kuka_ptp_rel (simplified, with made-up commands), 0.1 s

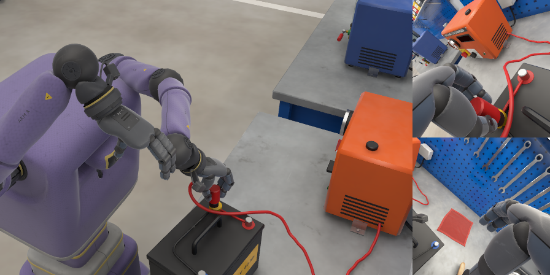R joints 143 34 -84 68 93 -103 35, 519 -252 515, 0 0 -100, 100 0 0, 83, tips 17 -11 104, 26 92 107, 7 92 107. L joints 120 -18 -101 44 84 -112 116, 564 -33 248, 0 0 -100, -47 -88 0, 17, tips 17 -19 106, 26 -52 107, 7 -52 107. Torso joints 301. Camera 896 -768 1090, -34 69 -64, 90 44 0

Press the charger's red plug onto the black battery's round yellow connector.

L: PTP_REL {A1 0.04, A2 1.23, A3 0.19, A4 1.98, A5 0.05, A6 -0.08, A7 0.82}
L: GRIP(2.4)
